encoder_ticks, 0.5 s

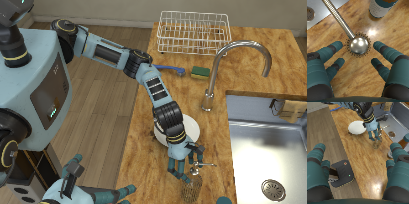R joints -5 63 49 124 -53 96 -115, 337 -281 431, 27 77 -58, 92 -38 -8, 112, tips 19 -66 131, 19 66 131, -19 66 131, -19 -66 131. L joints 65 8 -72 83 -131 79 -55, 538 -78 166, 35 -23 -91, -56 -83 0, 54, tips 19 35 131, 19 -35 131, -19 -35 131, -19 35 131. Torso joints 861. Camera 476 -524 925, -8 70 -71, 99 12 0
1993,2766,2605,3463,1449,3140,742,112,19,-66,131,19,66,131,-19,66,131,-19,-66,131,2793,2137,1227,2988,560,2948,1421,54,19,35,131,19,-35,131,-19,-35,131,-19,35,131,861

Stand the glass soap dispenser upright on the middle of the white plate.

1993,2767,2605,3463,1449,3140,742,112,19,-66,131,19,66,131,-19,66,131,-19,-66,131,2793,2138,1228,2988,560,2948,1421,12,19,20,130,19,-19,130,-19,-19,130,-19,19,130,861
